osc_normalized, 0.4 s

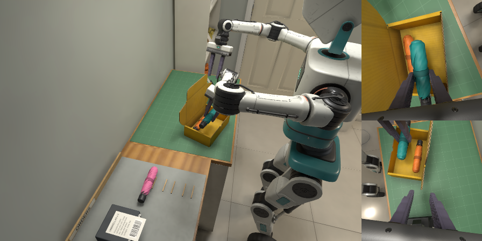R 548 -142 228, 2 31 -95, 99 -11 -2, 40. L 473 79 119, 25 -2 -97, -96 11 -25, 37. Base. Camera 215 923 851, 34 -67 -66, -89 -46 1

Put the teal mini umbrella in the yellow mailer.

[0.000, 0.000, 0.000, 0.000, 0.000, 0.000, 0.38, -0.017, -0.148, -0.006, 0.000, 0.000, 0.000, 0.52, 0.000, 0.000, 0.000]
